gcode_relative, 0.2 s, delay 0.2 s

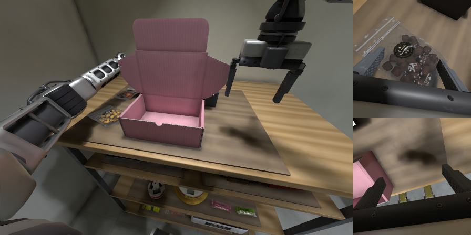R 460 -70 152, 0 0 -100, 0 -100 0, 110. L 628 292 29, 29 -66 -69, -92 -39 0, 102. Base. Camera 122 28 296, 75 25 -61, 32 -95 0

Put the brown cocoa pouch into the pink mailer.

T2 G91 G1 X0.6 Y0.9 Z-0.4 A-0.1 B0.0 C0.2 S82.7
